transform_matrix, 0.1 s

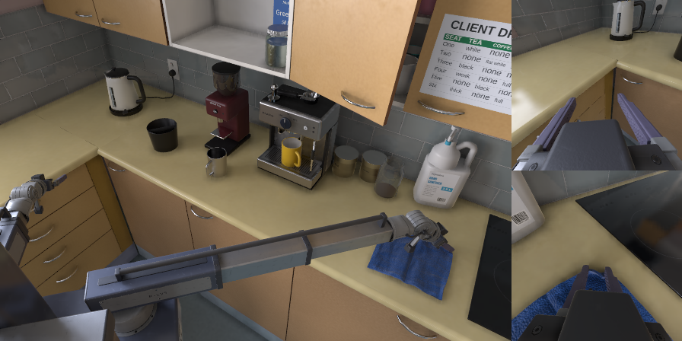R 107 -1211 935, 4 -72 -69, -100 -6 0, 30. L 680 170 991, 89 0 -46, 0 -100 0, 80. Camera -498 -420 1906, 75 -15 -65, -20 -98 0
right matrix: 0.038 -0.998 0.044 0.107 -0.687 -0.058 -0.725 -1.211 0.726 -0.002 -0.688 0.935; gripper: 0.030
left matrix: 0.458 -0.001 0.889 0.680 -0.003 -1.000 0.001 0.170 0.889 -0.003 -0.458 0.991; gripper: 0.080

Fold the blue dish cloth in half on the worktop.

right matrix: 0.038 -0.998 0.044 0.107 -0.686 -0.058 -0.725 -1.211 0.727 -0.003 -0.687 0.935; gripper: 0.032
left matrix: 0.458 -0.001 0.889 0.679 -0.003 -1.000 0.000 0.170 0.889 -0.003 -0.458 0.991
